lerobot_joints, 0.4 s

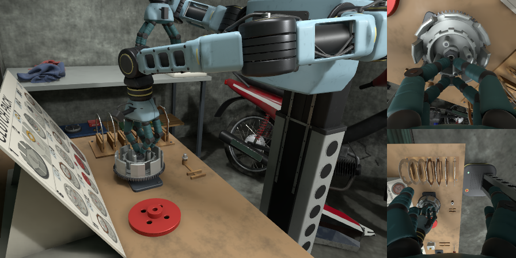R joints 113 72 -87 128 -68 105 59, 349 -252 300, 0 0 -100, -100 0 0, 112, tips 19 -66 131, 19 66 131, -19 66 131, -19 -66 131. L joints 85 1 -100 68 -87 78 6, 467 -63 77, -7 -4 -100, 48 -88 0, 4, tips 19 10 131, 19 -10 131, -19 -9 131, -19 10 131. Torso joints 705. Base. Camera 689 562 391, -47 -80 -37, -87 49 6
{"right_j1.pos": 113.1, "right_j2.pos": 71.7, "right_j3.pos": -86.9, "right_j4.pos": 127.8, "right_j5.pos": -68.4, "right_j6.pos": 104.8, "right_j7.pos": 59.1, "right_grip.pos": 100, "right_thumb_x.pos": 18.6, "right_thumb_y.pos": -66.0, "right_thumb_z.pos": 131.1, "right_index_x.pos": 18.6, "right_index_y.pos": 65.9, "right_index_z.pos": 131.1, "right_middle_x.pos": -18.6, "right_middle_y.pos": 65.9, "right_middle_z.pos": 131.1, "right_ring_x.pos": -18.6, "right_ring_y.pos": -65.9, "right_ring_z.pos": 131.1, "left_j1.pos": 84.5, "left_j2.pos": 0.9, "left_j3.pos": -99.6, "left_j4.pos": 68.3, "left_j5.pos": -86.9, "left_j6.pos": 78.5, "left_j7.pos": 6.1, "left_grip.pos": 3, "left_thumb_x.pos": 18.5, "left_thumb_y.pos": 9.8, "left_thumb_z.pos": 131.2, "left_index_x.pos": 18.6, "left_index_y.pos": -9.9, "left_index_z.pos": 131.2, "left_middle_x.pos": -18.6, "left_middle_y.pos": -9.3, "left_middle_z.pos": 131.3, "left_ring_x.pos": -18.6, "left_ring_y.pos": 9.6, "left_ring_z.pos": 131.2, "t1.pos": 705.0, "forward.pos": 0.0, "left.pos": 0.0, "turn_left.pos": 0.0}

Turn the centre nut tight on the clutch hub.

{"right_j1.pos": 113.1, "right_j2.pos": 71.7, "right_j3.pos": -86.9, "right_j4.pos": 127.8, "right_j5.pos": -68.4, "right_j6.pos": 104.8, "right_j7.pos": 59.1, "right_grip.pos": 100, "right_thumb_x.pos": 18.6, "right_thumb_y.pos": -65.8, "right_thumb_z.pos": 131.2, "right_index_x.pos": 18.6, "right_index_y.pos": 65.7, "right_index_z.pos": 131.2, "right_middle_x.pos": -18.6, "right_middle_y.pos": 65.7, "right_middle_z.pos": 131.2, "right_ring_x.pos": -18.6, "right_ring_y.pos": -65.7, "right_ring_z.pos": 131.2, "left_j1.pos": 84.9, "left_j2.pos": 0.4, "left_j3.pos": -100.1, "left_j4.pos": 67.2, "left_j5.pos": -89.1, "left_j6.pos": 74.4, "left_j7.pos": 71.1, "left_grip.pos": 3, "left_thumb_x.pos": 18.5, "left_thumb_y.pos": 9.6, "left_thumb_z.pos": 131.1, "left_index_x.pos": 18.6, "left_index_y.pos": -9.6, "left_index_z.pos": 131.7, "left_middle_x.pos": -18.6, "left_middle_y.pos": -10.0, "left_middle_z.pos": 130.6, "left_ring_x.pos": -18.6, "left_ring_y.pos": 9.6, "left_ring_z.pos": 130.9, "t1.pos": 705.0, "forward.pos": 0.1, "left.pos": -0.1, "turn_left.pos": 0.0}
